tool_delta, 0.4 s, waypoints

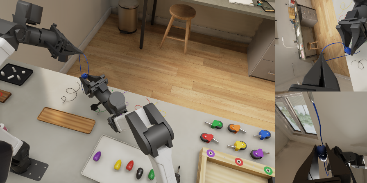R -178 663 620, -68 -39 62, -68 1 -73, 24. L -170 515 605, 67 56 48, -47 83 -31, 0. Camera 870, 5 76 64, 100 -7 0

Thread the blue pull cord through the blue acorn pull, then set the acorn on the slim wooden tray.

R500500499500500500496 L500500500500500500501
